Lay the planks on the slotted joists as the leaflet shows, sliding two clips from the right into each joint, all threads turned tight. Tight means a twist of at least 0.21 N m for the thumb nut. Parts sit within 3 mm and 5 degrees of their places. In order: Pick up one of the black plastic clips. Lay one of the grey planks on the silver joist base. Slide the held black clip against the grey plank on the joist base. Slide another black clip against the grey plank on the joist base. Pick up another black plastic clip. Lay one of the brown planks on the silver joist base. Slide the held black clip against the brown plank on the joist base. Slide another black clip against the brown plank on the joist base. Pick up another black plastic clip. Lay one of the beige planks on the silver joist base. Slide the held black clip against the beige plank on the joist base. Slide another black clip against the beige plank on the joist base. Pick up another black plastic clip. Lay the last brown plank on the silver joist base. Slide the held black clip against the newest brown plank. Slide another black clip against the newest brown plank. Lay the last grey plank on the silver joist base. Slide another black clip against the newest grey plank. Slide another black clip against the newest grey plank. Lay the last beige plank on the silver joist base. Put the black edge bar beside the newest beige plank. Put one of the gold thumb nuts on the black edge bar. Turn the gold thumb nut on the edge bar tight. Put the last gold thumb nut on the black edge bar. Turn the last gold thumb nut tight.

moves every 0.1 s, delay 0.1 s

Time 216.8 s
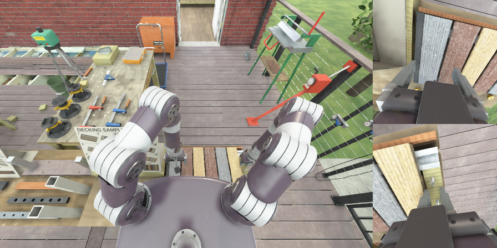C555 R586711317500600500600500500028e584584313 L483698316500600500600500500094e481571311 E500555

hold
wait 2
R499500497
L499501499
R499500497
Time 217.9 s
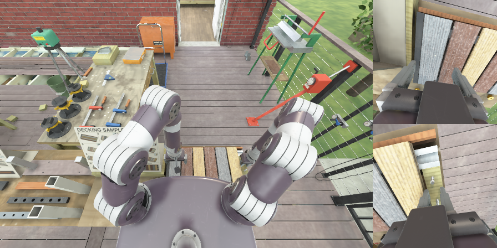C555 R587711316500600500600500500028e585584313 L483698316500600500600500500094e481571311 E500555

R511479499500499500500
R507472498500498500500
R498477497500494500500
R489488495500489500540e488490496 Le499501503
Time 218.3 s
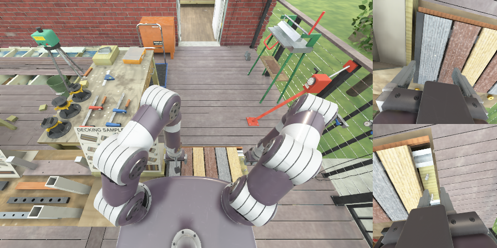C555 R590702316500600500600500504028e584575308 L483698316500600500600500500094e481571311 E500555

R481497494500484500540e485498499 Le499501504
R477500493500482500531e486500505
R476500493500481500500
R475501493500481500500
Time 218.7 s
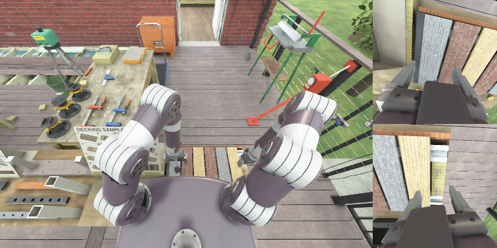C555 R582701314500600500596500528070e579574309 L483698316500600500600500500094e481571312 E500555

R475501492500481500500
R476501492500481500500
R476501492500481500500
R476501493500481500500
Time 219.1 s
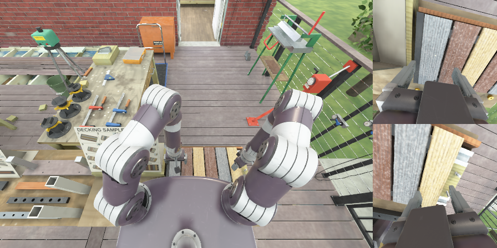C555 R572701311501600500585500553070e572574311 L483698316500600500600500500094e481571312 E500555

R475501493500481500500
R476501493500481501500
R476501492500481501500
R476501492500481500500
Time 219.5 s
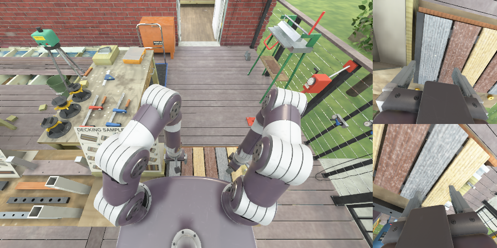C555 R562702309500600500567500574070e564575314 L483698316500600500600500500094e481571312 E500555

R475501493500481500500
R475501493500481501500
R476500493501481501500
R476500492500481500500
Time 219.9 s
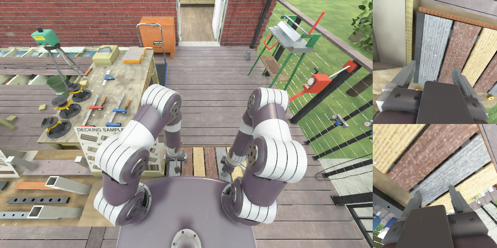C555 R552702306500600500544500590070e554576316 L483698316500600500600500500094e481571311 E500555

R476501492500481500500
R476501493500481501500
R476501493500481501500
R476501493500481501500
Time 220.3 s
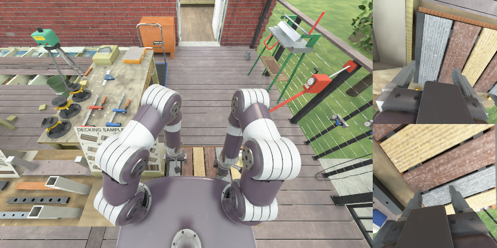C555 R543703304500600500518500598070e541577317 L483698316500600500600500500094e481571312 E500555

R480501494500485500500
R485501495500489500500
R492500497500494501500
hold
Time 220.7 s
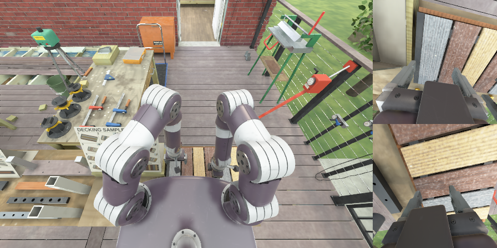C555 R536703302501600500500500600070e533578316 L483698316500600500600500500094e481571312 E500555

hold
hold
hold
hold
B496500500
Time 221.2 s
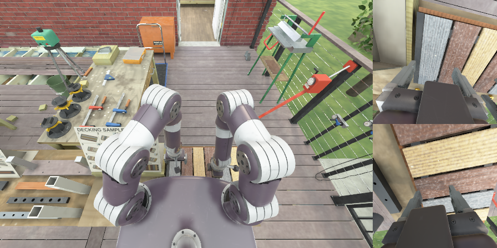C555 R536703302500600500500500600070e533577316 L483698316500600500600500500094e481571312 E500555

B486500500
B472500500
B457500500
B444500499
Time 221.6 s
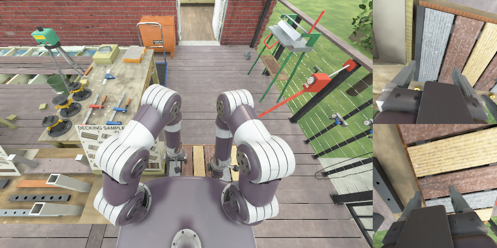C555 R536703302500600500501500600070e533578316 L483698316500600500600500500094e481571311 E500555

B439500499
B438500499
B440500500
B446500500
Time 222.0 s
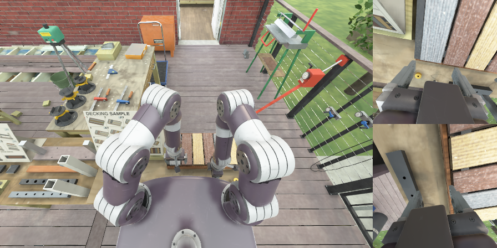C555 R536703303500600500501500600070e533577314 L483698317500600500600500500094e481571311 E500555

B457500500
B470500499
B485500499
hold
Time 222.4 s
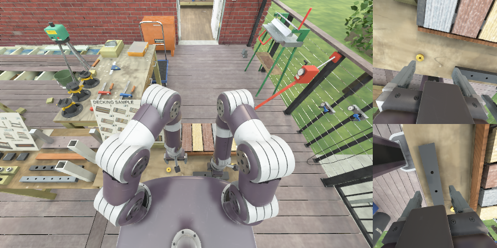C555 R536703306500600501501499600070e533577321 L483698319500600501600500500094e481571318 E500555

hold
hold
hold
hold
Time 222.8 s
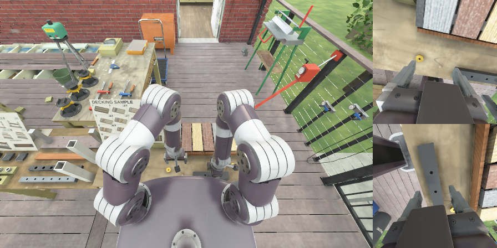C555 R536703303500600499501501600070e533577316 L483698317500600499600500500094e481571312 E500555

hold
hold
hold
hold
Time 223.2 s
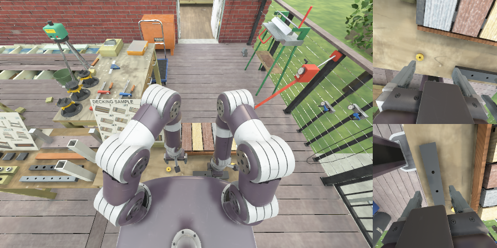C555 R536703304500600500501500600070e533577318 L483698317500600500600500500094e481571314 E500555

hold
R499509499500500500490 L489499498
R498520499 L478499498
R497528501 L463500500
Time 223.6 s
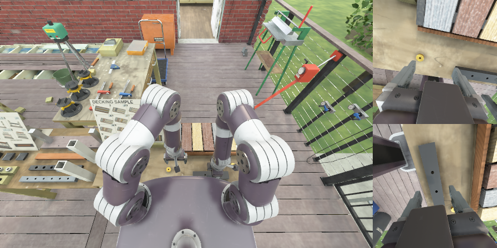C555 R536706304500600499501501600061e532582320 L480698317500600500600500500094e477571315 E500555

R497529501501499500500 L453500500
R498525500 L448500499
R499518499 L447499498
R500510499 L447499497
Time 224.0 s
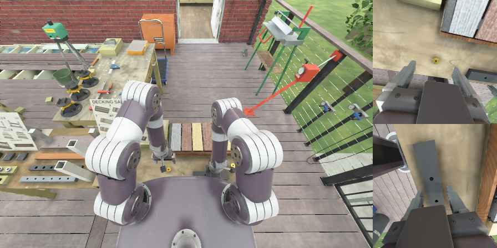C555 R536717304500600500500500600060e531594323 L462698317501600500600499500094e459571319 E500555

R500503499500500500460 L448499498
R500499499500500500460 L448499499
R500499499500500499460 L447499499501500502500
R500499499500500499490 L447499499
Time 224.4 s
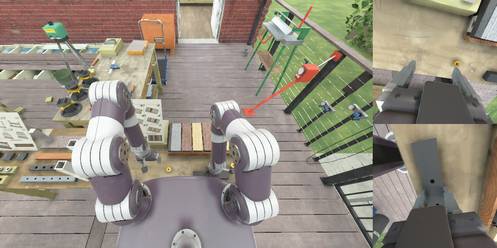C555 R536719304500600500500500600043e531595323 L441698317502600500600498500094e436571318 E500555

R500499499500500500490 L450499499
R501499499501500500490 L459499499
L470499499
R501499499 L484499500
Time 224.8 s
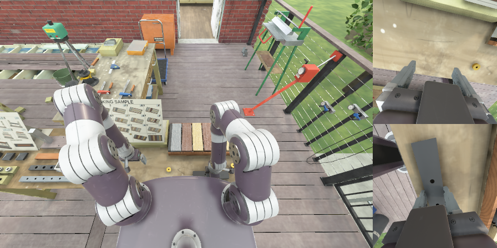C555 R536719304500600500500500600043e532595323 L422698316501600501600499500094e422571313 E500555

hold
hold
hold
hold
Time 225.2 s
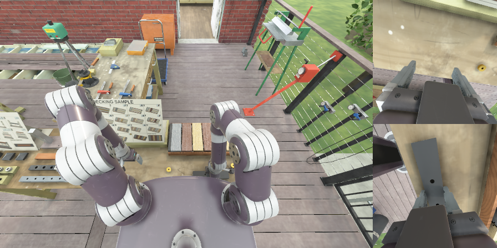C555 R536719304500600500500500600043e531595323 L419698316500600500600500500094e421571313 E500555

hold
L501498500
R502499500 L502498500
hold
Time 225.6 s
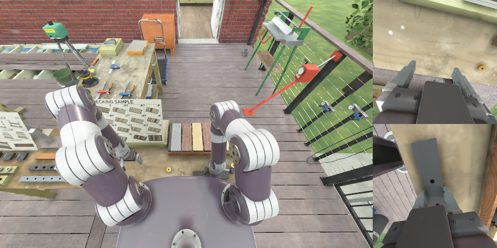C555 R536719304500600500500500600043e532595323 L420698317500600500600500500094e422571313 E500555

hold
hold
R500487499
R500474499
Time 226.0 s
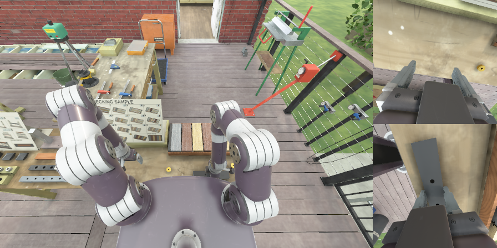C555 R536718304500600500500500600043e532593323 L420698317500600500600500500094e422571313 E500555

R501461500500501500500
R502455501500502500500
R506464508500507500500
R511479515499511500500
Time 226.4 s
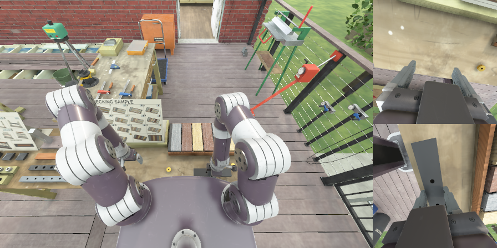C555 R537702305500600501502499600043e535575317 L420698317500600500600500500094e422571313 E500555

R515491522499515500500
R517496526500518500500
R518499527501519500500
R518499527501519500500
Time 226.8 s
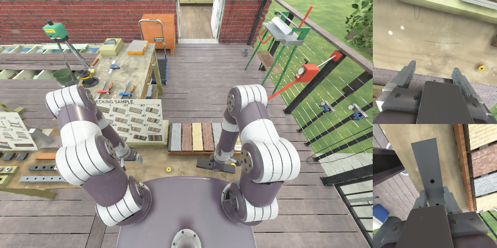C555 R542699314500600500525501597043e543572318 L420698317500600500600500500094e422571313 E500555

R517499526500519500500
R517498526500519500500
R517499526501519499500e514501510 Le500500499
R517499526501519500500e513501507
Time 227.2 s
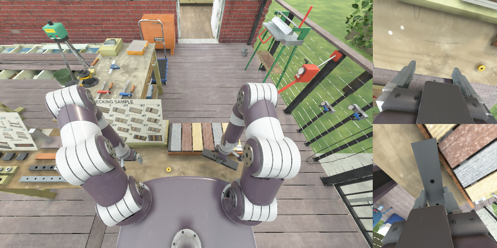C555 R550699325500600499550501586043e550572321 L420698317500600500600500500094e422571312 E500555

R517499527500519500500e512504502 Le500500502
R518498526500519500500e511505501
R518497526501519500500e511504504
R517498526501519500500e510505506
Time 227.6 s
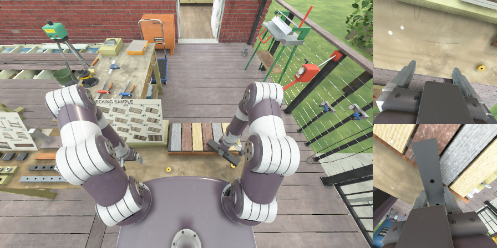C555 R557699337500600499572501569043e555574322 L420698317500600500600500500094e421571313 E500555

R517499527501519500500e509506506
R518499526500519499500e509507506
R518498526500519500500e509509505 Le501500501
R517498526501519500500
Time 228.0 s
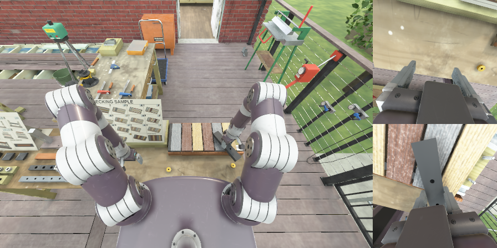C555 R564699348500600499588500547043e559577324 L420698317500600500600500500094e421570312 E500555

R517498526501519500500
R517498526501519500500
R517499526501519500500
R516499525501518499500
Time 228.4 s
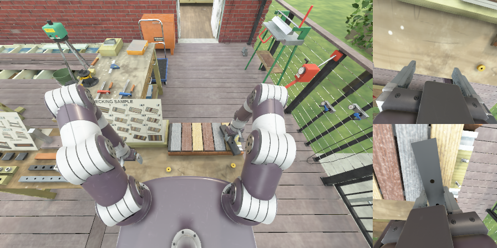C555 R571699359500600500598501520043e563581327 L420697316500600500600500500094e421570313 E500555

R514498521500515499500
R510498515500511500500
R505498507501506500500
R502498502
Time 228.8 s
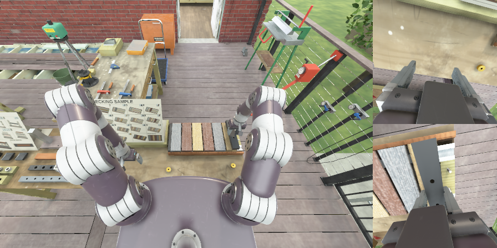C555 R576699367500600499600500501043e565584329 L420697316500600500600500500094e421570312 E500555

hold
hold
hold
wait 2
R510499499
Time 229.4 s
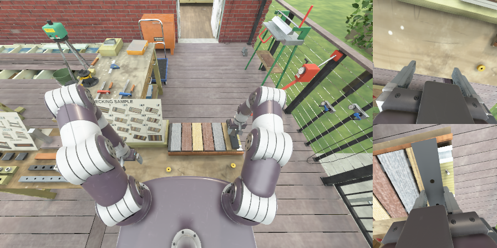C555 R576699367500600500600500500043e565584329 L420697316500600500600500500094e421570312 E500555

R521499499
R527499499
R525499499
R516501499
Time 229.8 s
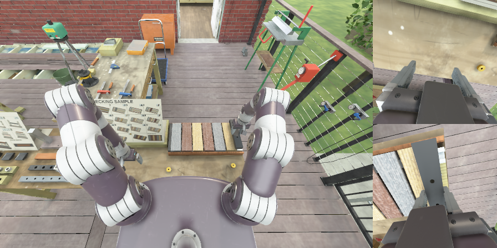C555 R584699367500600500600500500043e570586328 L420697316500600500600500500094e421570313 E500555

R505503499
R500504498
R499505499
R500508499
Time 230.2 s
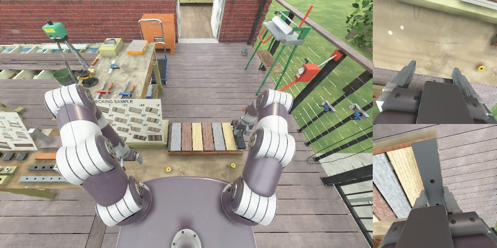C555 R587701367500600500600500500043e571588328 L420697316500600500600500500094e421570312 E500555

R500511499
R500513499
R499513499500499500510
R499508499500499500507
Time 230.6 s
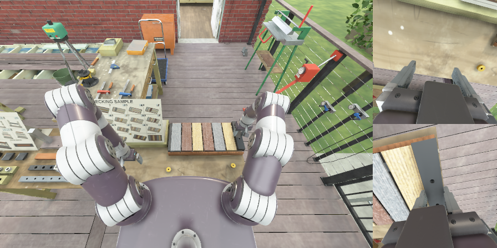C555 R587707367500600500600500500043e572593330 L420697316500600500600500500094e421570312 E500555

R500502499500500500500
R500500498
hold
hold
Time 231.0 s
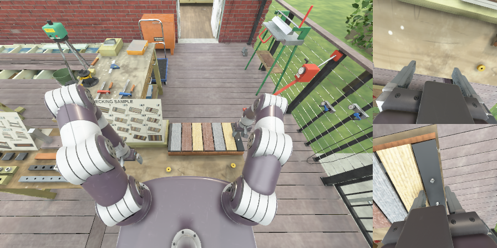C555 R587708367500600500600500501050e572593330 L420697317500600500600500500094e421570313 E500555

R499491495500499500500
R497483490500497500500
R494482478500492500500
R491488465500488500500
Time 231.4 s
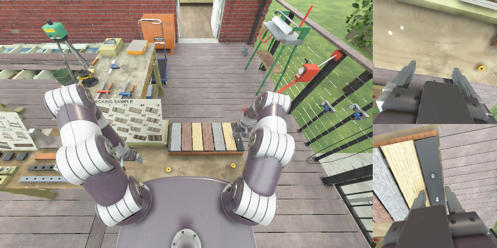C555 R585703363500600500600500506050e571587327 L420697316500600500600500500094e421570312 E500555

R488494455500485500500
R486498450500483500500
R486500448499482500500
R487500448499481500500
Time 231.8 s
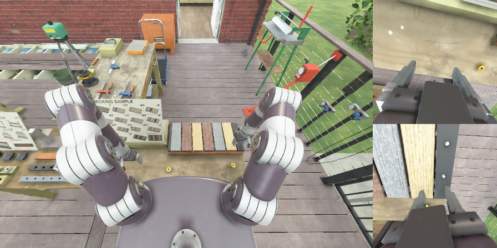C555 R581702346500600501597500526050e571580323 L420697317500600500600500500094e421570313 E500555

R487500448499482500500
R486501449500483500500
R488506457500485500500
R491513467499488500500e506510501
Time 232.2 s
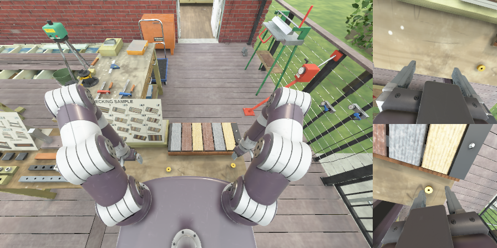C555 R575703324500600501586499551050e571576317 L420697317500600500600500500094e421570313 E500555

R495519481e507518508
R499522493499498500500
R500515498
hold
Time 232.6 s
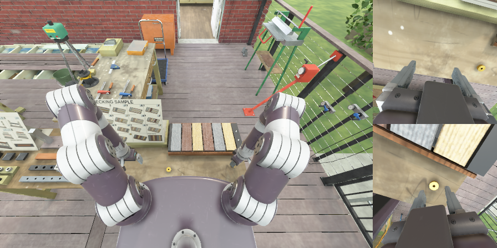C555 R573711319500600499583501556050e573584319 L420698317500600500600500500094e421571313 E500555

hold
hold
hold
hold
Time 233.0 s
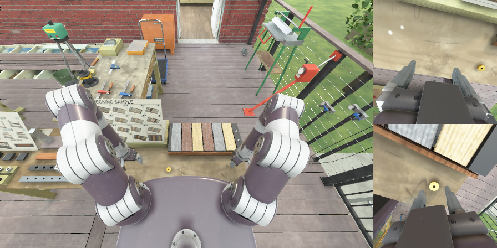C555 R574711319500600499583500556050e574584320 L420698317500600500600500500094e421571313 E500555

R499508499501501500492
R499516498501503500500
R499520497500503500500
R499519498500502500500
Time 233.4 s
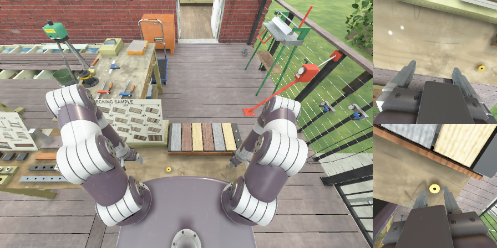C555 R573717319500600500584500554042e574589321 L420698317500600500600500500094e421571313 E500555

R499517498
R500514498
R500509499
hold
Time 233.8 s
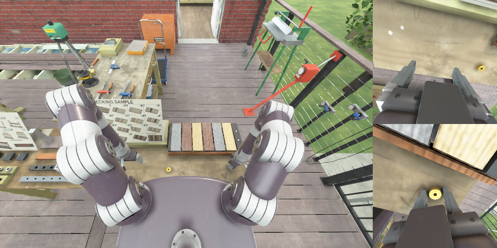C555 R573723318500600500585500553042e575596323 L420698317500600500600500500094e421571313 E500555

hold
R500498499500501500460
R500499499500501500460
R500499499500500500463
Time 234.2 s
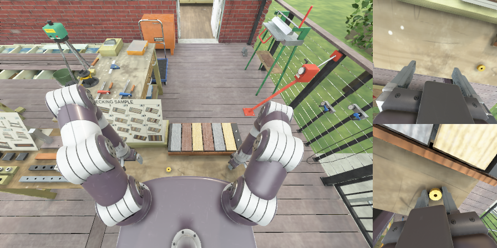C555 R573723319500600500585500553029e575596323 L420698317500600500600500500094e421571313 E500555

hold
hold
hold
R500488499
R500474499
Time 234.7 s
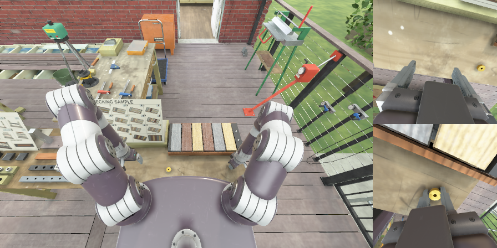C555 R573721318500600500585500553029e575594322 L420698317500600500600500500094e421571313 E500555

R500458499
R500450501500499500500
R503452511500496500500
R506461524500491500500
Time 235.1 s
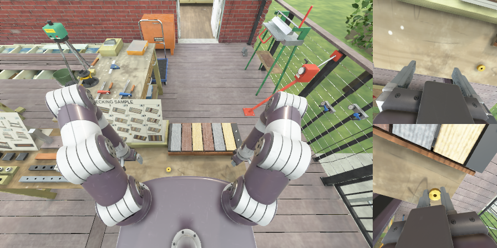C555 R574703321500600500584499555029e572576316 L420698317500600500600500500094e421571313 E500555

R509477539500486500500
R512490550500482500500
R513498554500481500500
R513499555500481500500
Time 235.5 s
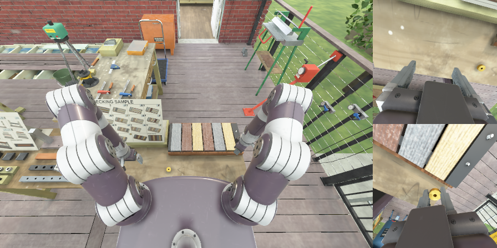C555 R578697339500600500569500573029e569574319 L420698317500600500600500500094e421571313 E500555

R513499554501481500500
R513498554501480500500
R513498554501480500500
R513499552501481500500
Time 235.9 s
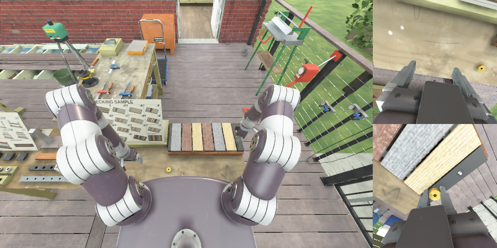C555 R583697359500600499549501587029e570579324 L420698317500600500600500500094e421571313 E500555

R511499544501485500500
R508499532501485499500
R504499517501471499500
R502499505501454500500
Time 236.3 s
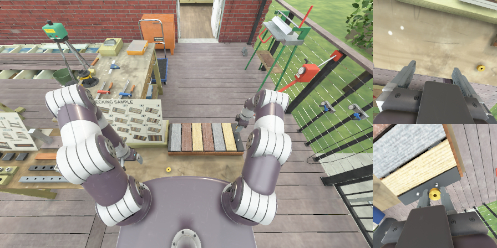C555 R587698376500600499518501598029e570590330 L420698316500600500600500500094e421571313 E500555

R500499499501445500500
R500499499501443500500
R500499499500443499500
R500499499500447499500
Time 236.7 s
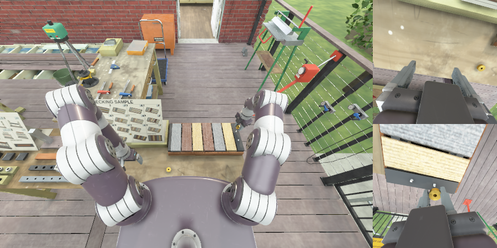C555 R587698376500600500442500581029e570590331 L420698316500600500600500500094e421571313 E500555

R500499499500466500500
hold
R500499499500498500500
hold
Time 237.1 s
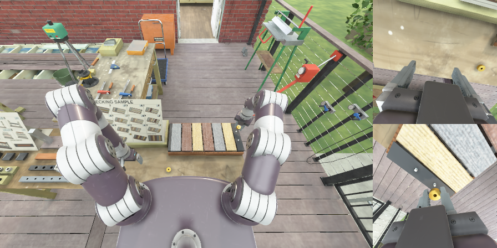C555 R587698376500600500420500560029e570590330 L420698316500600500600500500094e421571313 E500555

hold
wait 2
R499509498
R499519498
R500520498
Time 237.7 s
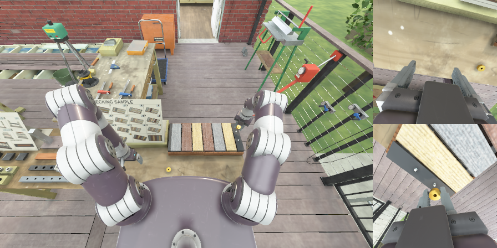C555 R587700376500600500420500560029e571593332 L420698317500600500600500500094e421571313 E500555

R500514498
R500510498
R500507499500503500500
R500504499500522500500
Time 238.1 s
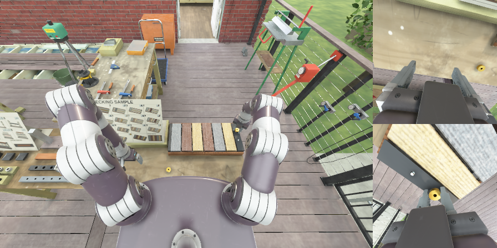C555 R587706376500600500420500560029e571596332 L420698316500600500600500500094e421571313 E500555

R500501499501543500500
R500501499501555500500
R500501499500558500500
R500501499500558501500
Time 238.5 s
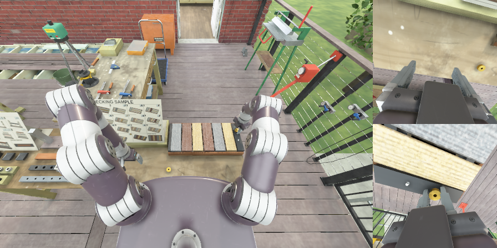C555 R587707376500600500468500595029e571597332 L420698317500600500600500500094e421571313 E500555

R500501499501558501500
R500501499501558501500
R500501499500558500500
R500500499500558500500
